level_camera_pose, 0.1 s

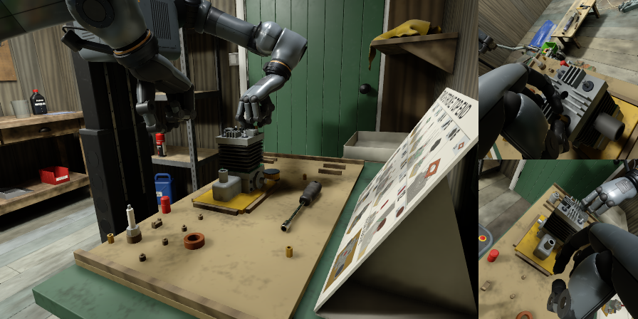R -131 85 511, 0 100 0, 49 0 87, 0, tips 17 34 107, 25 58 109, 6 44 75, -13 40 67. L 38 124 745, 0 100 1, 83 -1 56, 1, tips 17 -34 107, 25 -59 109, 6 -44 66, -13 -41 59. Base. Camera 301, -1 26 96, 100 5 0
R467521378500600500549500587000t500500500i500500500m500500500r500500500 L510531436500600501583499556001t500500500i500500500m500500500r500500500 B500500500

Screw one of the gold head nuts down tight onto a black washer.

Ri500500499m500501500r500500499 L510531436500600500552500585000t501497500i499503499m500500509r500501508
